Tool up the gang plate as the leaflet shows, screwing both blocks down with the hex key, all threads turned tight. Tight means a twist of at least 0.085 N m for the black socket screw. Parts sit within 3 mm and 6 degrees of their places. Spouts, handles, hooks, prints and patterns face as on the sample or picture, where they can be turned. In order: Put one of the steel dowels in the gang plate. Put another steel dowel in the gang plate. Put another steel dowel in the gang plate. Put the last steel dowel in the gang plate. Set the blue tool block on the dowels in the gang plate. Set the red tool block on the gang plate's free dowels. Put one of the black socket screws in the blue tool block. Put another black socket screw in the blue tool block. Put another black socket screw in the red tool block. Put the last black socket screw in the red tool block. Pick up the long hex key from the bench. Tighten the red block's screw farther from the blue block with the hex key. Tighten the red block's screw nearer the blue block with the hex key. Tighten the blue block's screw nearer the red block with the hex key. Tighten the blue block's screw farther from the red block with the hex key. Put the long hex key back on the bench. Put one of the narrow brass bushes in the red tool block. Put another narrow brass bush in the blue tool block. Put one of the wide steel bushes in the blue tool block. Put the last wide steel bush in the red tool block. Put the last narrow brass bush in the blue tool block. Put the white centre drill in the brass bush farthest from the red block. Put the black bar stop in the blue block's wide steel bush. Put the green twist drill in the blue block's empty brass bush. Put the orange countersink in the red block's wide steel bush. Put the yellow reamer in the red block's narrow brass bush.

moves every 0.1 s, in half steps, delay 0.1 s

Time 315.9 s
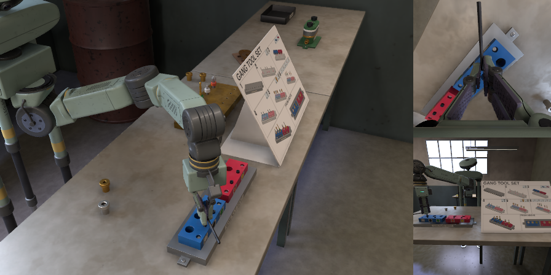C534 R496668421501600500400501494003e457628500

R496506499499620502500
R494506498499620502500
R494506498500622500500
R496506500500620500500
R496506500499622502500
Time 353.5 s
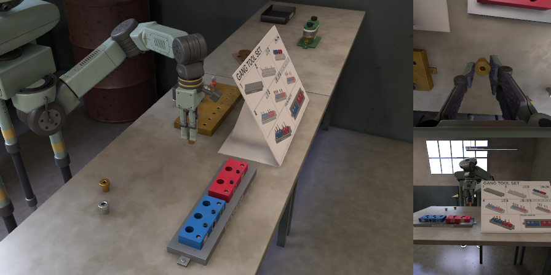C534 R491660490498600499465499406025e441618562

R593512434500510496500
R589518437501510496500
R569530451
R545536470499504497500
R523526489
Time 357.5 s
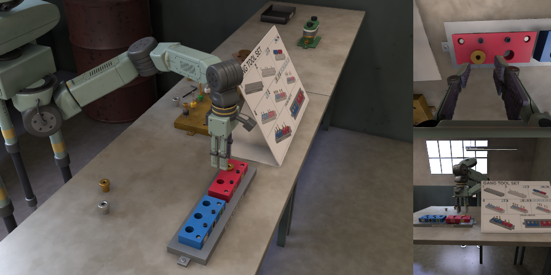C534 R504668475501600499452500413046e451624547

R391494489501536503500
R387500488501540503500
R387504488499544502500
R386506490499546502500
R386506490499548502500e494512523
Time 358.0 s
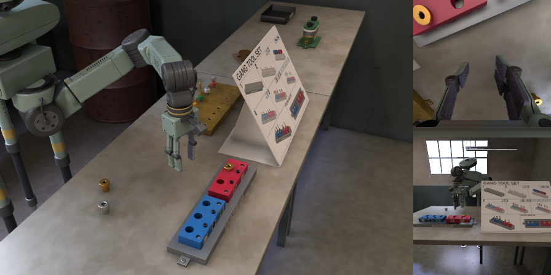C534 R478668472501600500426500433046e446622555

R387506488499546502500e499514515
R387506488501546503500
R389506489501544503500
R389508489499542502500
R389512489499538502500
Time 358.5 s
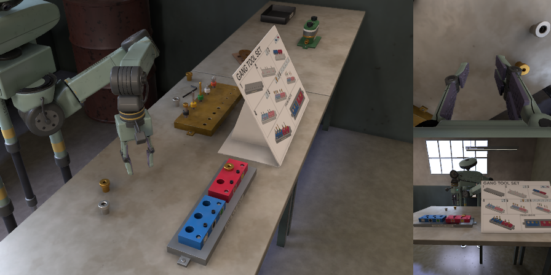C534 R448669470501600500405501468046e445624559

R395518489501534503500
R414526491501526503500
R436532493499516502500
R467522496
R488510498
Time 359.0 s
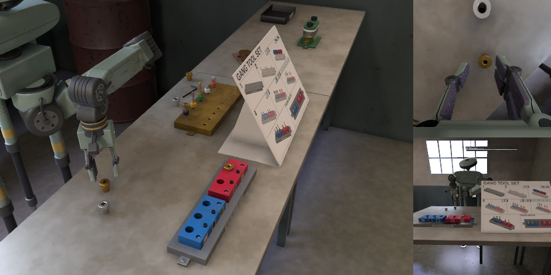C534 R426675468501600500400501491046e447624556

hold
R500500500
R500500500
R500512500
R501524498
R501526498
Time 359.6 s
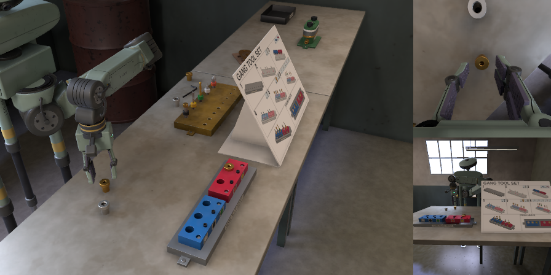C534 R426677468500600500400500491046e448625555

R500520500
hold
R500504500
hold
R500500500500500500460
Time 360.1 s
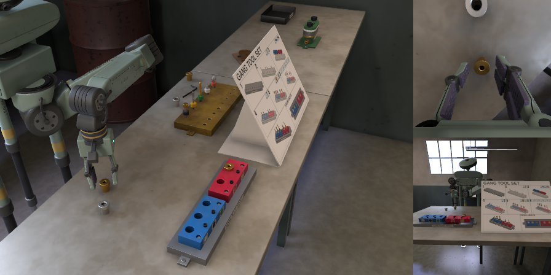C534 R426681468500600500400500491046e449626555

R500500500500500500460
R500500500500500500460
R500500500500500500460
hold
hold
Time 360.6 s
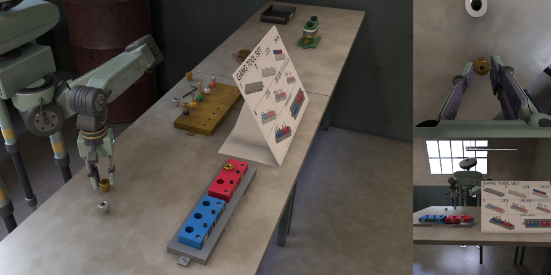C534 R426681468500600500400500491026e449626555

hold
hold
hold
hold
R512480492500498500500
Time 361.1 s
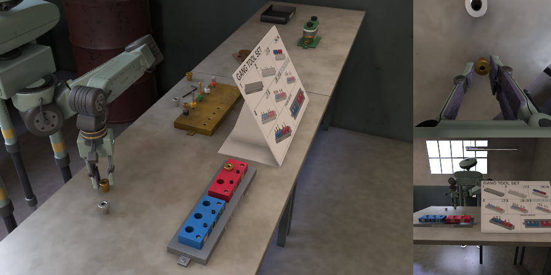C534 R426681468500600500400500491026e449626555

R525462479500492500500
R549456461500480500500
R570462445500468500500
R585468433500460500500e520492441
R585474431500456500500e529510434
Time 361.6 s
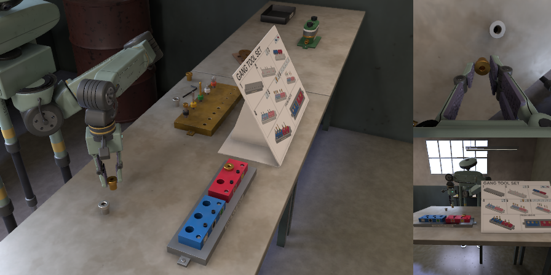C534 R438672458500600500404500473026e451621546

R585480431500452500500e522500436
R585482431499450497500e511484436
R585482433499450497500
R587482432499448497500
R588482430499450497500
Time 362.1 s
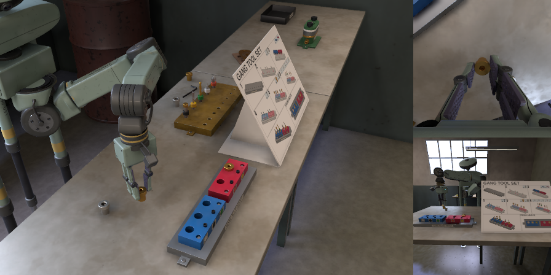C534 R458667442499600500421499438026e454620531

R588484428499452497500
R586488429499458497500
R582498434499464497500
R566514448499474497500
R545526465501486498500
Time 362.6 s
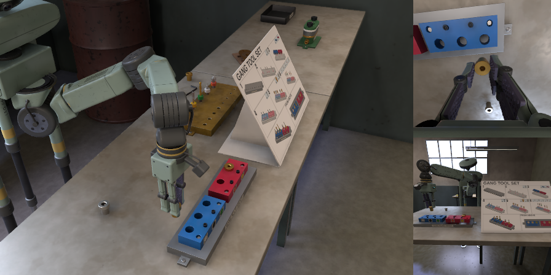C534 R480664424499600500452499412026e454619509

R521522482501494498500
hold
hold
hold
R499502502
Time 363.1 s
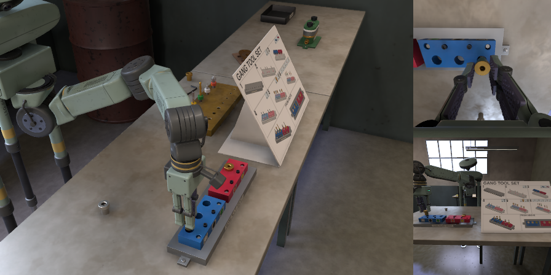C534 R486667419500600500458500409026e455622502

R501506503
R501508503
R500510500
R500510500
R500508500
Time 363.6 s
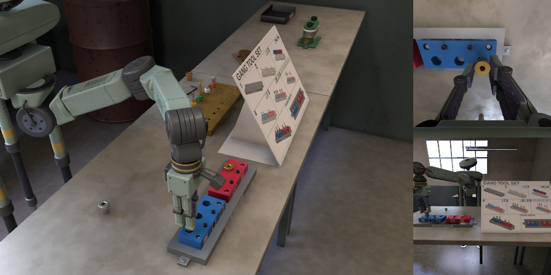C534 R486669419500600500458500409026e455623503

hold
R500504500
hold
hold
R500510500
R500520500
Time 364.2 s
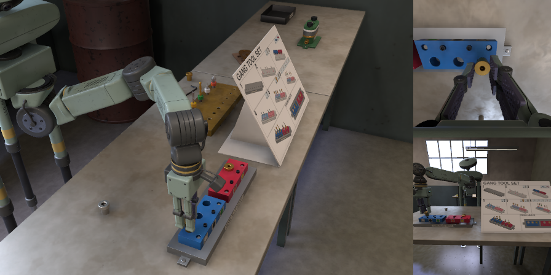C534 R486670419500600500458500409026e455623503

R500526500
R500528500
R500528500
R500524500
R500518500
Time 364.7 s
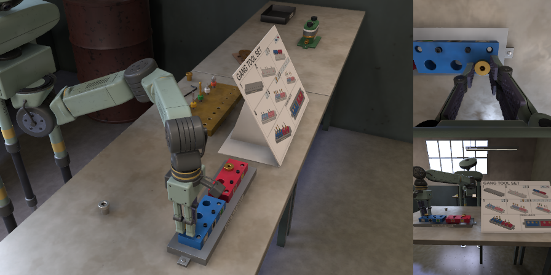C534 R486675419500600500458500409026e456625504

hold
hold
R500508500
R500502500500500500510
R500500500500500500509
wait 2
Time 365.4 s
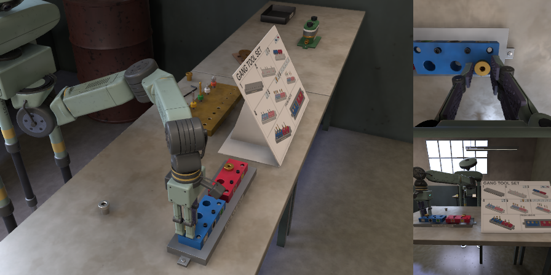C534 R486675419500600500458500409033e456625504

hold
hold
R497482501
R490466505500502500511
R461466518500512500500
